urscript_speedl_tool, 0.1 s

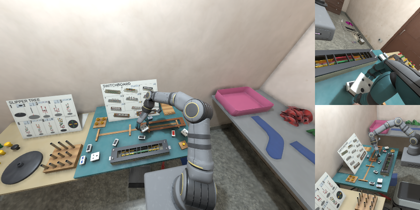R -89 590 398, 10 99 -13, -79 0 -61, 41, tips 13 13 105, 17 66 105, 3 67 105. Base. Head -10 44. Camera 694, 0 69 72, 100 0 0

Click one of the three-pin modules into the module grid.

speedl(in_tool([0.037, 0.184, 0.002, 0.24, -0.04, -1.35]), a=5)
rq_move(173)
set_thumb([0.000, 0.000, 0.000])
set_index([0.000, 0.000, 0.000])
set_middle([0.000, 0.000, 0.000])
set_base([0.000, 0.000, 0.00])
set_head([0.00, 0.00])
